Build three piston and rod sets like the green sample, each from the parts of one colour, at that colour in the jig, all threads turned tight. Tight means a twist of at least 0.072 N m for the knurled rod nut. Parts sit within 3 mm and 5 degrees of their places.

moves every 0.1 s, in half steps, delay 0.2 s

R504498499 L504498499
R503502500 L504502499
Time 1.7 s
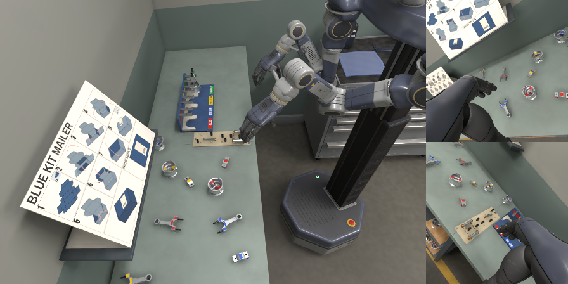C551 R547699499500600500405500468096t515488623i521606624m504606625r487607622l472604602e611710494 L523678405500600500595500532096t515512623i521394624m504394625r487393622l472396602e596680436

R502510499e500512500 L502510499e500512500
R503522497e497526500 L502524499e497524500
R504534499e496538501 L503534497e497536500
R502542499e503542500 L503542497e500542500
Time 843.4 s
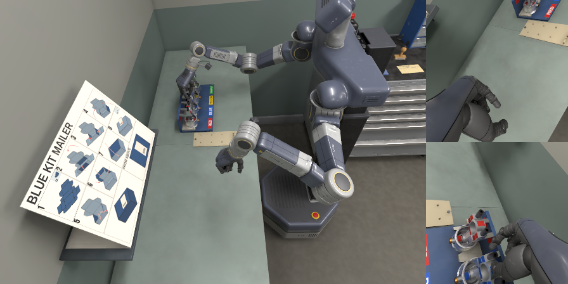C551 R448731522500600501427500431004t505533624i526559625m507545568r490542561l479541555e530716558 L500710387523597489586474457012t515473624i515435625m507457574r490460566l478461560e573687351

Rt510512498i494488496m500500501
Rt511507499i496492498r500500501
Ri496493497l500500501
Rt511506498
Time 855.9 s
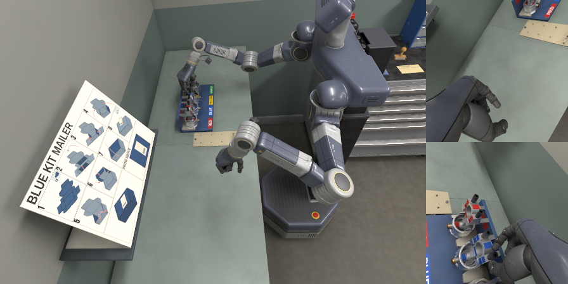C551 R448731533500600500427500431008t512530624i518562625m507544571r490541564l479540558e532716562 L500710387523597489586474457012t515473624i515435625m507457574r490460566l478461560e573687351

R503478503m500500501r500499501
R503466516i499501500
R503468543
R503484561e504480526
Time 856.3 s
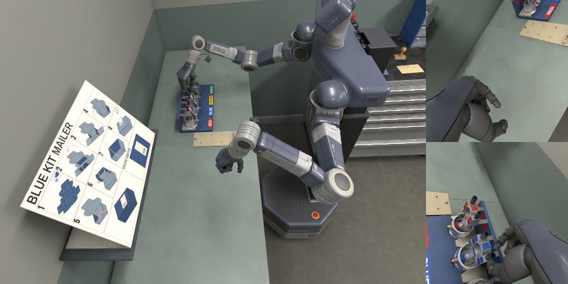C551 R448728533500600500427500431010t515529624i516564625m506544575r490540566l479539559e532715562 L500710387523597489586474457012t515473624i515435625m507457574r490460566l478461560e573687351

R503506556
R503522537
R502528517
R503526503
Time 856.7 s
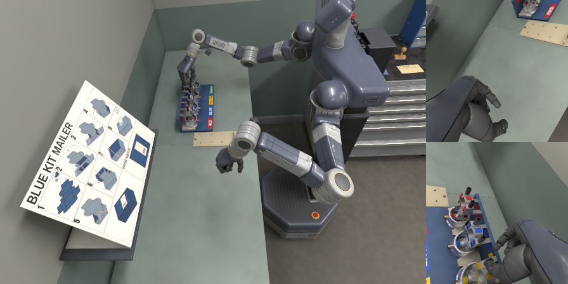C551 R448727544500600499427500431011t515529624i515565626m506544574r490540566l479539559e532711567 L500710387523597489586474457012t515473624i515435625m507457574r490460566l478461560e573687351

R504514499503500500500
R503502500
hold
hold
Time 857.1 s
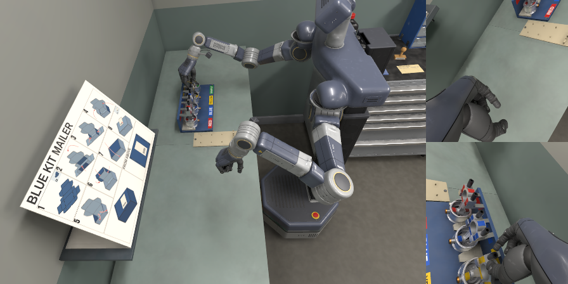C551 R448731545500600500427500431011t515529624i515565626m506544574r490540566l479539559e534714567 L500710387523597489586474457012t515473624i515435625m507457574r490460566l478461560e573687351

Rt500504500i501494500
hold
Rt500504500i501494500
Rt500503500i500494500
Rt500503500i500494500
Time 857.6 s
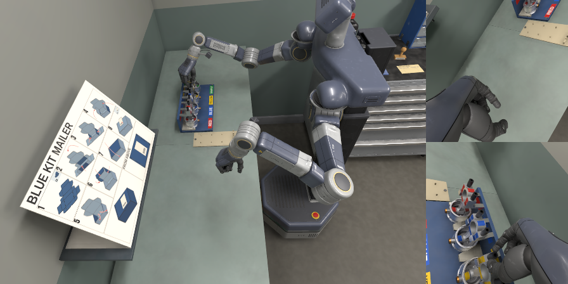C551 R448731545500600501427501431005t515532624i516560626m506544574r490540566l479539559e534714567 L500710387523597489586474457012t515473624i515435625m507457574r490460566l478461560e573687351

Rt500500499i500497499
Rt500504498i501494497m500500499r500501499
Rt501509497i502490496m500500497r500500497l500500497
Rt501512497i502489496l501500497
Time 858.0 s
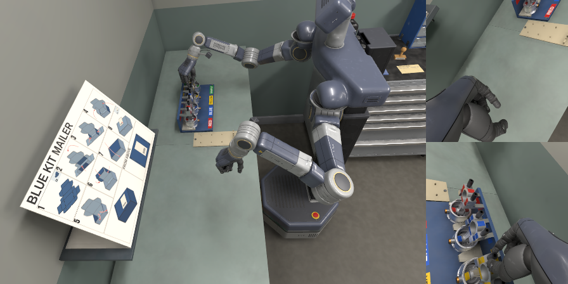C551 R448731545500600501427500431003t515532624i516558627m506544574r490540566l479539559e534714567 L500710387523597489586474457012t515473624i515435625m507457574r490460566l478461560e573687351

Rm500500497r500500497
Rt501510497m500500497r500500497l501501498
Rm500500497r500500497l500500498
Rm500500497r500500497l500500498
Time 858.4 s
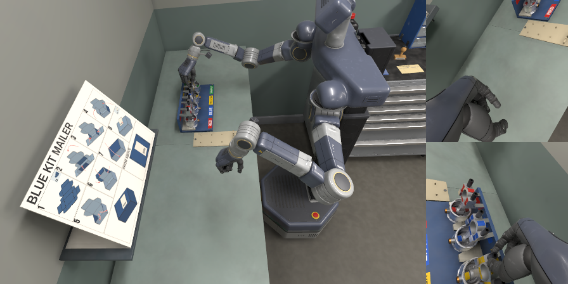C551 R448731545500600501427501431002t515534624i516557625m506544571r490540563l479539556e534714567 L500710387523597489586474457012t515473624i515435625m507457574r490460566l478461560e573687351

Rm500500497r500500497l500500498
hold
Rm500500497r500501497l500501498
hold
Rm500500497l500501498
hold
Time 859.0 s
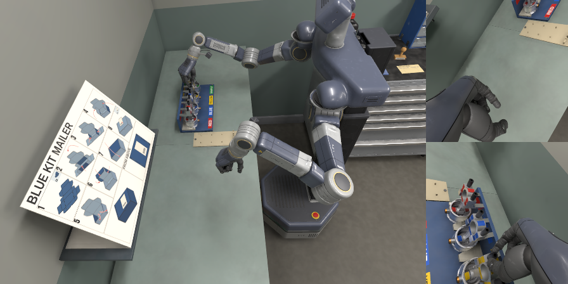C551 R448731545500600501427500431002t515534624i516557625m506544567r490540559l479540553e534714567 L500710387523597489586474457012t515473624i515435625m507457574r490460566l478461560e573687351

Rt500510497m500501498r500501499l500501499
hold
hold
Rr499502499
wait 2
Rt501508497i501492497m500500501r500499501l500500501
Rt500497500i500503500m500500502r500499502
Rt499495500i501505500m500500503r500499503l500499502
Rt495497500i504503500l501499502
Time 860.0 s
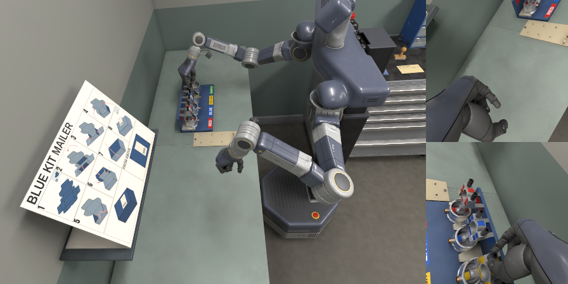C551 R448731545500600501427500431003t515533624i516557625m506545563r490543556l478542551e534714567 L500710387523597489586474457012t515473624i515435625m507457574r490460566l478461560e573687351

Rt491500500i508500500m500500502r500499502l501499502
Rt489504500i510496500m500500502r500499502
Rt493506500i508494500l500500501
Rt499508500i502493499m500500502l500500501
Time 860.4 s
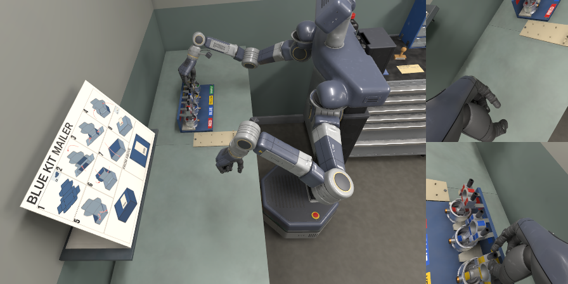C551 R448731545500600501427500431008t511530624i520560625m506545566r490541559l478541553e534714567 L500710387523597489586474457012t515473624i515435625m507457574r490460566l478461560e573687351

Rt506510499i496490498r500500501
Rt510512498i494488496l501500501
Rt510507499i495492497
Rr500500501
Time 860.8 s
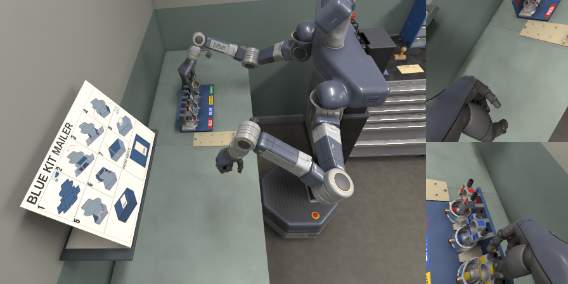C551 R448731545500600501427501431000t505538624i526553625m506545568r490541560l478540555e534714567 L500710387523597489586474457012t515473624i515435625m507457574r490460566l478461560e573687351

Rt510507498
Ri497492496m500500501
Rt511509497i496491496
Rt511509497
